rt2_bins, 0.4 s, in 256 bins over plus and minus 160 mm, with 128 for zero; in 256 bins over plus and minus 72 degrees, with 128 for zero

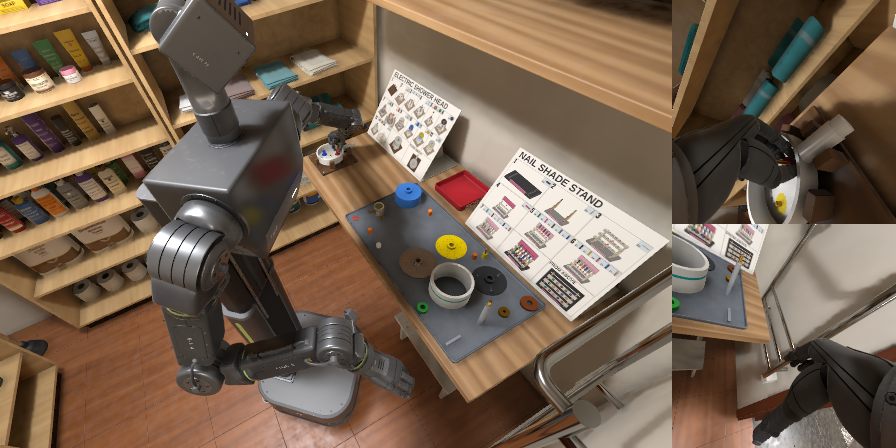R 380 -199 139, 0 0 -100, 100 0 0, 81, tips 13 -10 103, 18 89 104, 3 90 105, -11 90 102, -24 88 86. L 3 707 48, -15 -16 -97, 79 -61 -2, 6, tips 12 -29 104, 20 -46 105, 5 -48 105, -8 -36 49, -18 -34 44. Base. Camera 415 -419 925, -26 60 -75, 96 27 -11

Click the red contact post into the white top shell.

0 128 128 128 128 128 128 0 128 128 128 128 128 128 128 128 128 128 128 128 128 128 128 128 128 123 128 128 128 255 129 124 126 128 130 127 127 131 126 128 128 127 128 127 127 128 128 128
